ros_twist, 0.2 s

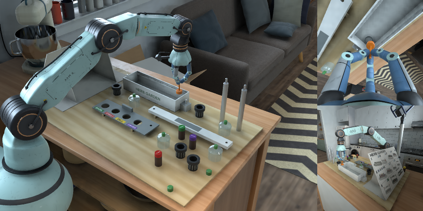R 624 -168 129, 3 2 -100, 98 20 3, 4, tips 0 -10 146, 9 5 146, -8 5 145. Base. Camera -524 -929 889, 67 51 -54, 60 -80 0

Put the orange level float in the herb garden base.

twist: {linear: {x: 0.010, y: -0.016, z: -0.107}, angular: {x: 0.00, y: 0.00, z: 0.00}}
gripper: {position: 0.000}
thumb: {thumb_x: 0.000, thumb_y: 0.000, thumb_z: 0.000}
index: {index_x: 0.000, index_y: 0.000, index_z: 0.000}
middle: {middle_x: 0.000, middle_y: 0.000, middle_z: 0.000}
cmd_vel: {linear: {x: 0.000, y: 0.000}, angular: {z: 0.00}}
